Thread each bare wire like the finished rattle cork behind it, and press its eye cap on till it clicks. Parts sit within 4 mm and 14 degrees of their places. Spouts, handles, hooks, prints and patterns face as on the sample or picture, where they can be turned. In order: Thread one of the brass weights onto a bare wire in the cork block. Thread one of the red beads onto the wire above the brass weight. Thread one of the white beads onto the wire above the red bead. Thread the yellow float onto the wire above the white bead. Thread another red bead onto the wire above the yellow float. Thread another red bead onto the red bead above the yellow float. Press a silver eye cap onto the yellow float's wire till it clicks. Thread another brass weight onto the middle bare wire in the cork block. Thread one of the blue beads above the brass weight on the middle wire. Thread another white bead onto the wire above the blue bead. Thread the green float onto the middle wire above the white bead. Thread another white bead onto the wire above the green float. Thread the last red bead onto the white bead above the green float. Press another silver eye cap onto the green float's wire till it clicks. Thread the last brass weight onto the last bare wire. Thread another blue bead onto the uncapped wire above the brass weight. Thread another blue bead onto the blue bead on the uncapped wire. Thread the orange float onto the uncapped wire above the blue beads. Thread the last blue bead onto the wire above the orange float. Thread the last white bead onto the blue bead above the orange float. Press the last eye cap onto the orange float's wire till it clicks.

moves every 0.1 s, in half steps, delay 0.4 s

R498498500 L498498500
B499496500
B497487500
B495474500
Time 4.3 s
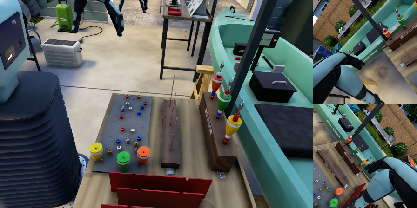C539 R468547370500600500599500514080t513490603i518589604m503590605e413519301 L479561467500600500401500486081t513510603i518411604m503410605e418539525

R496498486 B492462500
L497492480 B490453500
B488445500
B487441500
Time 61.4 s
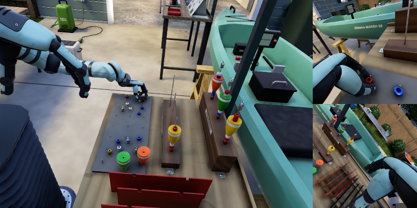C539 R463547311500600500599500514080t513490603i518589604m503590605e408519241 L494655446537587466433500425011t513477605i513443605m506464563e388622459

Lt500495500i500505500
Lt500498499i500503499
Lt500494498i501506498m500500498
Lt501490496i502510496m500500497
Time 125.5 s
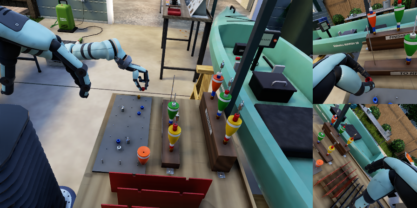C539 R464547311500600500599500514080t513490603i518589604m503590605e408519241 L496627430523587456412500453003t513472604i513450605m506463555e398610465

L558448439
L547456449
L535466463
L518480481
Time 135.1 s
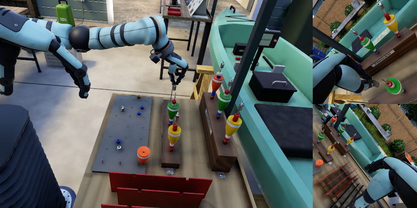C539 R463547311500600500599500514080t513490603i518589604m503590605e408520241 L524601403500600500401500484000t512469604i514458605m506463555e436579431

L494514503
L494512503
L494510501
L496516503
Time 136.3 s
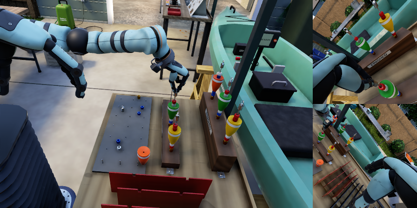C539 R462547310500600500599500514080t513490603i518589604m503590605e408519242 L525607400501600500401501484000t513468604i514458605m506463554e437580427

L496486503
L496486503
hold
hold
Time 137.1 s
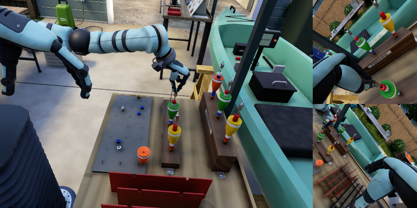C539 R464547311500600500599500514080t513490603i518589604m503590605e408520241 L525606400500600500401500484000t513470605i514460605m506463554e437580428

Lt500501500i500499500
L496494503t501502500i500497500
L495492507t500502500i499496501
L492486511t500505500i498489501m500500501
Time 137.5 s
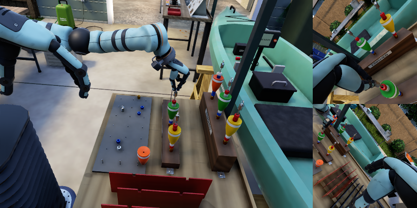C539 R464547311500600500599500514080t513490603i518589604m503590605e408520241 L525605400500600500401500484000t513470605i514459605m506463554e437580428

L489482520t500509500i498479500m500501504
L477484536496498499500t500513499i498476499m500501506
L461492550492494497500i499485499
L447512564487490496500t500505500i500494500m499500504e461542580
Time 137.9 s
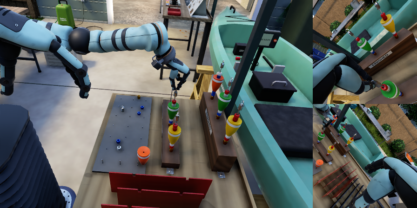C539 R464547311500600500599500514080t513490603i518589604m503590605e408520241 L525604401500600500401500484000t513473605i514459605m506463554e437579428

L437534572483490494500t500501500e444554589
L436550574481488495500m500499502
L440556573481488495500
L443562571479488495500
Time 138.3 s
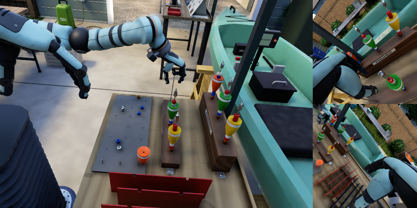C539 R464547310500600500599500514080t513490603i518589604m503590605e408520241 L520602407501600497402501482022t513484604i512436605m506464559e434583437

L445564568479488495500
L447566570481488495500
L449568570483488494500
L451570568481488495500
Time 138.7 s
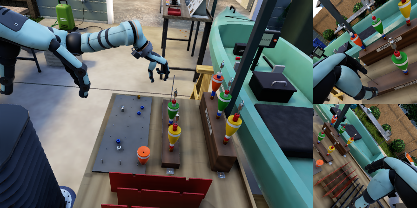C539 R463547311500600500599500514080t513490603i518589604m503590605e408519241 L508612423507598484404503473023t513486604i513436605m505463562e419595455

L453570565481488495500
L454568563483488494500
L460566558485488494500
L470556545487490496500
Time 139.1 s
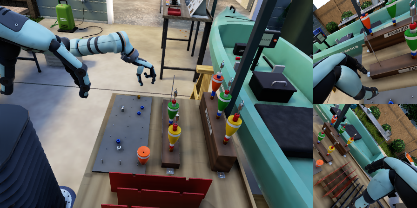C539 R463547311500600500599500514080t513490603i518589604m503590605e408519241 L497627438514595470407503464024t513485604i513436605m506463562e400606466

L480542527490494497500
L490524514
hold
hold
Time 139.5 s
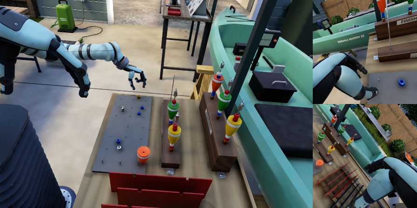C539 R463547311500600500599500514080t513490603i518589604m503590605e408519241 L487642452521589459410501455024t513485604i513436605m506463562e384613470

hold
hold
hold
L500496498
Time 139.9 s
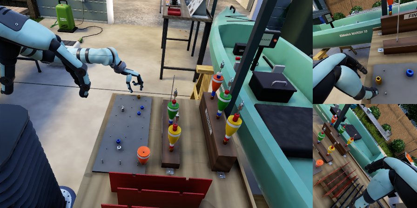C539 R464547311500600500599500514080t513490603i518589604m503590605e408519241 L485649455523587456412500453024t513485604i513436605m506463562e380615470

L499496496
hold
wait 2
L507508491t500495500i500505500
L516520482
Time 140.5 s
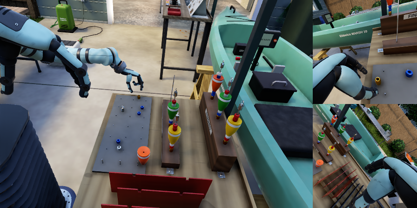C539 R463547311500600500599500514080t513490603i518589604m503590605e408519241 L485648455523587456412500453024t513485604i513436605m506463562e380615470

L516524482t500495500i500505500
L510520486t500496500i500505500
L505512493t500496500i500505500
L502506498t500496500i500505500
L498502498t500496500i500505500
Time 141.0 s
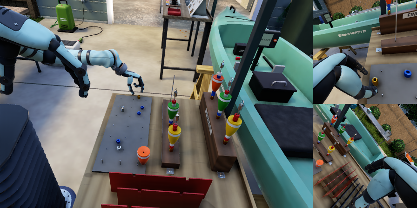C539 R463547311500600500599500514080t513490603i518589604m503590605e408519241 L487651453523587456412500453019t513482604i513439605m506463562e382616468

L498500498t500496500i501505500
Lt500496500i501505500
Lt500495500i501505500
Lt499495500i500505500
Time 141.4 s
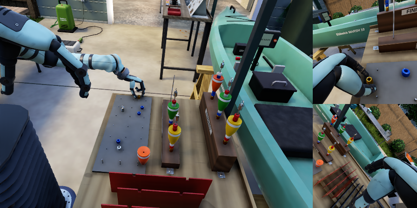C539 R463547311500600500599500514080t513490603i518589604m503590605e408519241 L489655451523587456412500453012t513478605i513445605m506463562e384618466

Lt500497499i500504499
Lt501493498i501507497m500500498
Lt502489496i502511495m500500497
Li502510496
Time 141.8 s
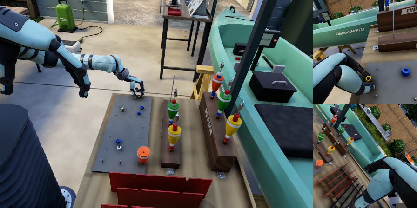C539 R463547311500600500599500514080t513490603i518589604m503590605e408519241 L489655451523587456412500453005t513474605i514450606m506463562e384618466

Lt501488496i501511496m500500497
L498492500
L498484498i502511497m500500497
L503468495
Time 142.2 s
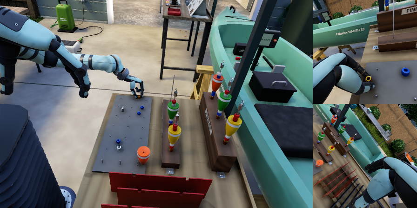C539 R463547311500600500599500514080t513490603i518589604m503590605e408519241 L489655451523587456412500453003t513473605i513451605m506463561e384618466

L511450494
L525432488i502512496m500500498
L538414481
L549406475
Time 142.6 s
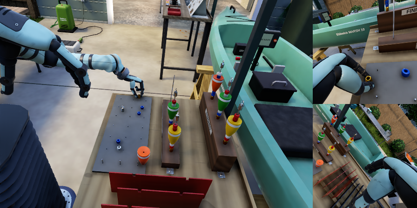C539 R463547311500600500599500514080t513490603i518589604m503590605e408519241 L489654451523587456412500453003t512472604i513451605m506463558e384618466

L557408472t502489497m500500498
L560410469
L562412469
L564414469
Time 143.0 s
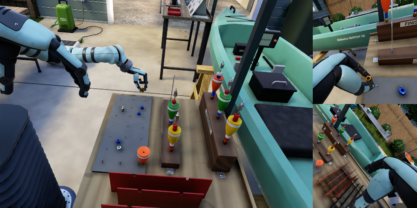C539 R463547311500600500599500514080t513490603i518589604m503590605e408519241 L494640449523587456412500453003t512472604i514451606m506463555e390613467

L566420468
L561430471
L549446475t503489497m500499499
L530466484
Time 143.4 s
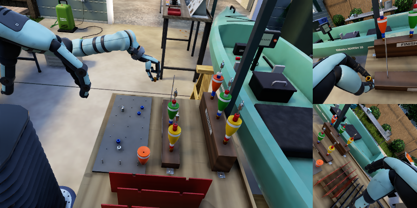C539 R464547311500600500599500514080t513490603i518589604m503590605e408519241 L508621442523587456412500453003t512472604i514451606m506463554e406604463

L511482494
hold
hold
L496498501
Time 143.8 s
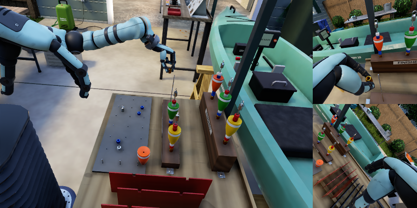C539 R464547311500600500599500514080t513490603i518589604m503590605e408519241 L522606436523587456412499453003t512472604i514451606m506463553e421593455

hold
hold
L496498501
hold
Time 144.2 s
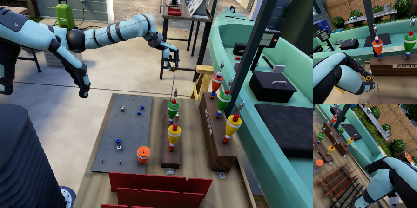C539 R463547311500600500599500514080t513490603i518589604m503590605e408519241 L524604435523587456412500453003t513472604i514451606m506462553e422591454

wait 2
L504500487
L511504478
L508504483
L501504494
L498508500
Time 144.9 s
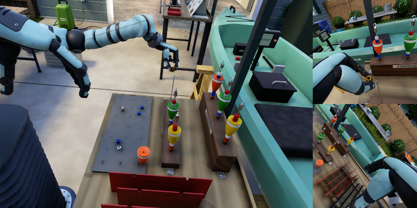C539 R463547311500600500599500514080t513490603i518589604m503590605e408519241 L523605435523587456412500453003t513472604i514451606m506462553e422591454

L496514501
L496524501
L498538500
L498556500
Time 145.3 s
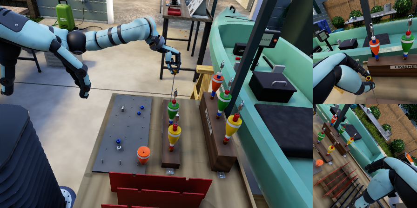C539 R464547311500600500599500514080t513490603i518589604m503590605e408519241 L525606432523587456412500453003t513472604i514451606m506462553e424591452

L498570500
L498580500
L496584501
L496584501t503489497
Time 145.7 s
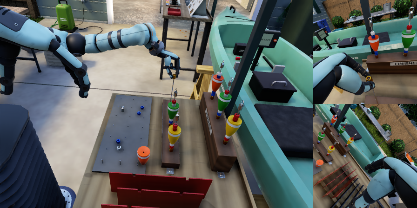C539 R463547311500600500599500514080t513490603i518589604m503590605e408519241 L525613432523587456412500453003t513472604i514451606m506462553e423594451

L496580501
L498566500
L498552500
L496534499
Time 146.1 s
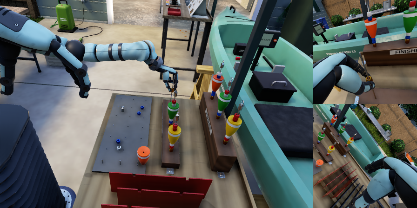C539 R464547311500600500599500514080t513490603i518589604m503590605e408519241 L525631432523587456412500453003t513472604i514451606m506462553e420601449

L496518499
L498506500
L498498500
hold
